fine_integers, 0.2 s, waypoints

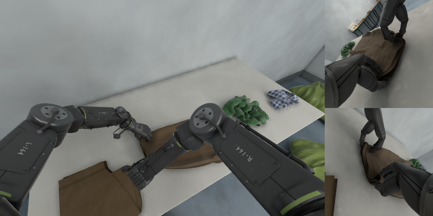R 386 45 815, 4 -2 -100, 93 -37 5, 1, tips 14 40 99, 18 52 104, 3 54 104, -11 54 102, -23 55 92. L 512 97 815, 0 -4 -100, 12 99 -4, 24, tips 12 -20 104, 17 -56 105, 3 -57 105, -10 -59 102, -23 -61 92. Base. Head 0 49. Camera 131 2 1505, 66 0 -75, 0 -100 0
38641,4505,81525,25693,17337,368,100,1413,3958,9873,1751,5207,10389,309,5428,10373,-1087,5383,10246,-2326,5487,9176,51205,9735,81550,1898,31337,-682,2436,1239,-1989,10449,1730,-5631,10479,313,-5739,10484,-1034,-5890,10205,-2295,-6090,9170,0,0,0,-2,8498

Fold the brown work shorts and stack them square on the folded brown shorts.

38836,4396,81363,25762,17376,318,0,1361,3599,10135,1753,4799,10340,364,5169,10405,-1085,5014,10240,-2324,5177,9176,51221,9522,81257,1896,31367,-568,2080,1292,-2671,10340,1736,-5535,10481,311,-5704,10484,-1034,-5396,10197,-2294,-5545,9169,3,-30,-3,-2,8505
